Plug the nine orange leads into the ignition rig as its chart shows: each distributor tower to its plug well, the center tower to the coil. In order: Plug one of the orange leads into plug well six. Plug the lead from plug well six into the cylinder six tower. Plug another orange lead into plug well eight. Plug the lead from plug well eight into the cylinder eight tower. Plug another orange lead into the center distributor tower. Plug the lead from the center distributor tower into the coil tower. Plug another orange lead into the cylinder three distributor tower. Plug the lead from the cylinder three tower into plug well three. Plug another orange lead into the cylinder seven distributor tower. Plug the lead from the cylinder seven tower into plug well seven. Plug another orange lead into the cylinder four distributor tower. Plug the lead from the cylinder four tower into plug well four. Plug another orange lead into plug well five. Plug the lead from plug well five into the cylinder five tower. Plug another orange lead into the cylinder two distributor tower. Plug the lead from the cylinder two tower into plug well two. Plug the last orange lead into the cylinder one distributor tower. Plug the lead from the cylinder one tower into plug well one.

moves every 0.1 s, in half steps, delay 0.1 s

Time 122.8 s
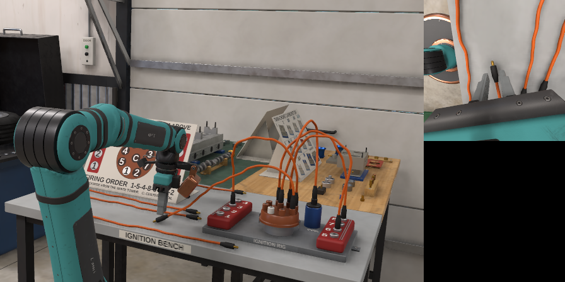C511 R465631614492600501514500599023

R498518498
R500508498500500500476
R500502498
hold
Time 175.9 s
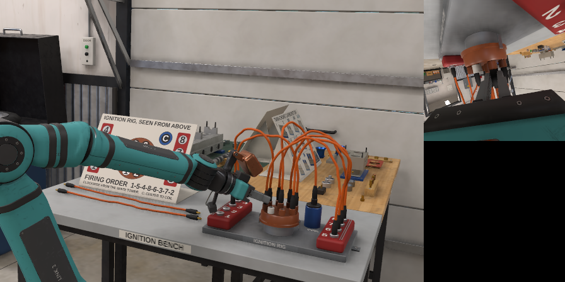C511 R543608596586539534463500593014

R501506498499500504507
R501500498499500504510
R501498498499500504509
R496492499
R486488497
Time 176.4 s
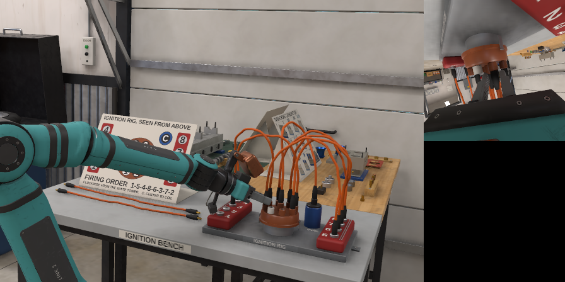C511 R544608596585540534463500593023

R472486495499498502500
R446480500497494507500
R422476508495488513500
R396474523489480522500
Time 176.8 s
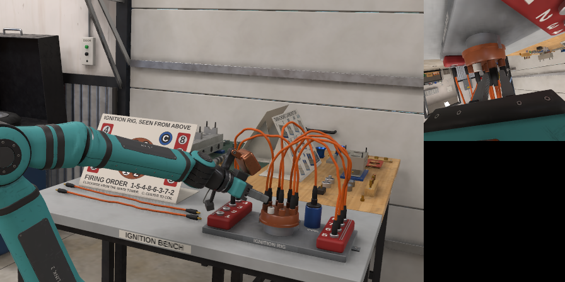C511 R539606596584542534462500593023

R380474539486472529507
R371480559479462537500
R367484573476452541500
R369490584469444545500
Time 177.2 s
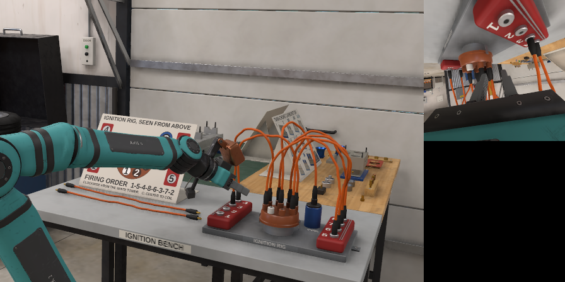C511 R522603601572556541450501587030

R373492588465438544500
R381494587460434542500
R389496584457430542500
R398496579452428537500
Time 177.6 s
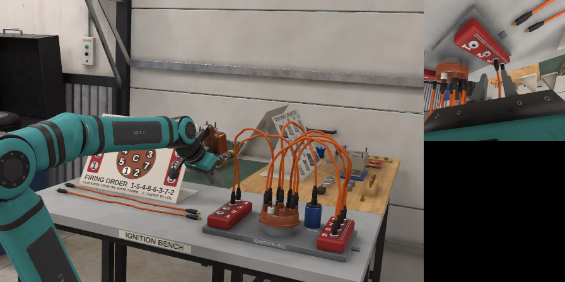C511 R503602614544577546426502567030

R406496575450426534500
R415496570446426527500
R424498564444424523500
R433502557442424516500
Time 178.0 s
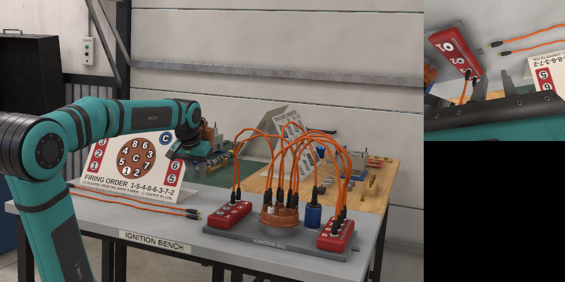C511 R489601625514593534406502534030

R442508549443424511500
R455514542442422504500
R465522535444422499500
R476528532444422492500
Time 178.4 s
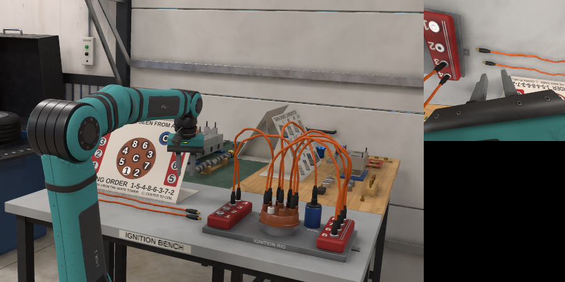C511 R480603633501600507400502494030

R482534530447422488500
R490536528449422480500
R495538528453420476500
R498540528456420471500
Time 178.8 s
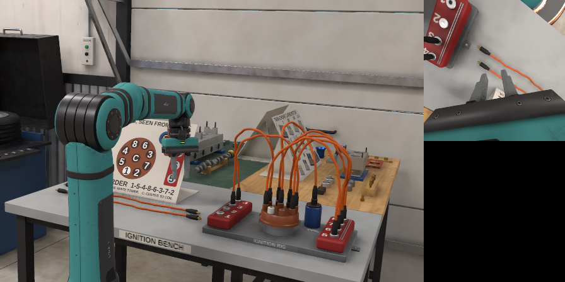C511 R477608638511598481411501454030

R504544528461422468500
R508548526465428466500
R512548522472436468500
R513542515480450475500
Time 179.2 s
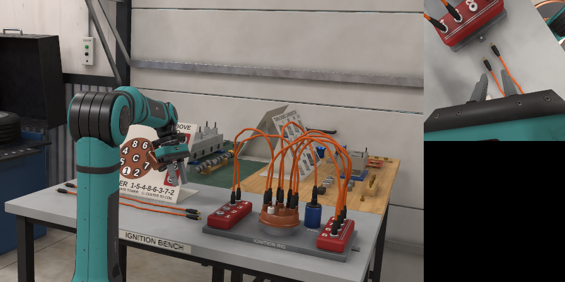C511 R478615642537589471437501422030

R513532511487464482500
R508520505
R505510502497490495500
hold
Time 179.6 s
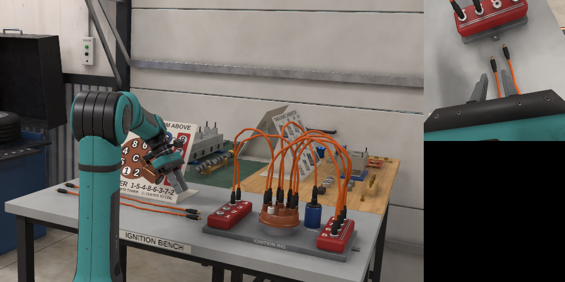C511 R480620644550582473454500411030

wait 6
R501498497
hold
hold
R508508494502500499494
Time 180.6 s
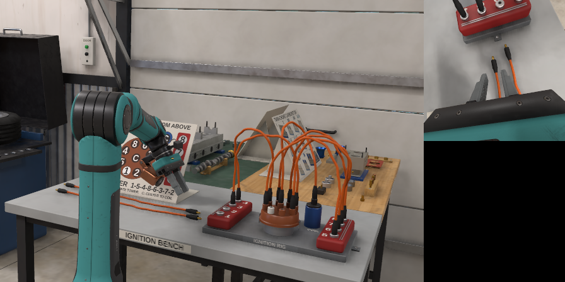C511 R480621644551582474454500411030

R515520490
R529540483500498500500
R540556477
R544564473
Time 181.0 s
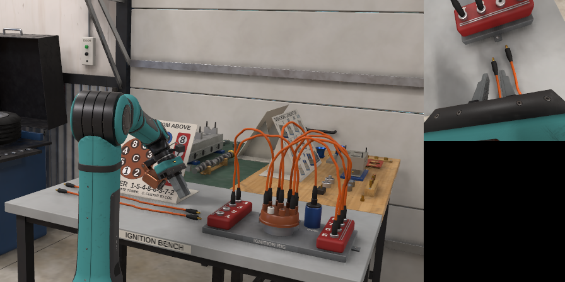C511 R484626642551582474455500411024

R542560477
R530546480
R521530487
hold
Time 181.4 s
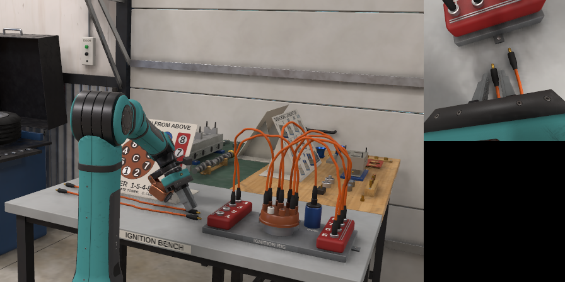C511 R489634640551582474455500411024

hold
hold
hold
R501498497502500499476
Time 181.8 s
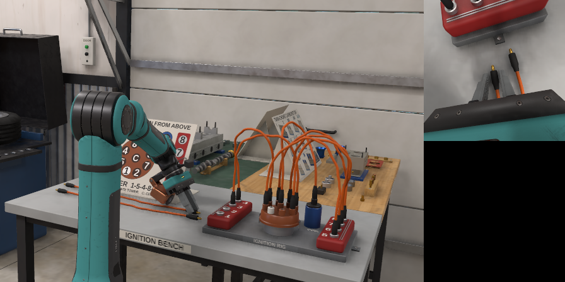C511 R490635639551582474455500411024

hold
hold
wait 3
R501486493501502502500
R502472486504506507500
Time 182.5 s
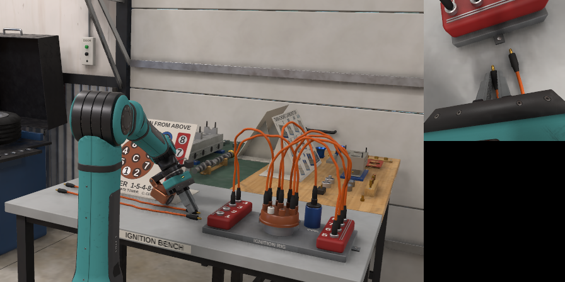C511 R490635639551582475455500411013

R506448468507516514500
R510428450515526524500
R516410428522538533500
R522402411530546540500
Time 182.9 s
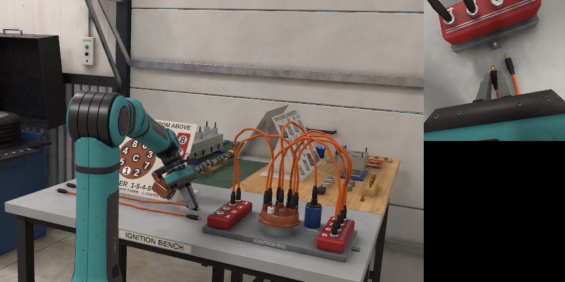C511 R491628635543587474448500415013

R527402399536554544500
R530408396541556545500
R533418398545558540500
R535426402547556535500
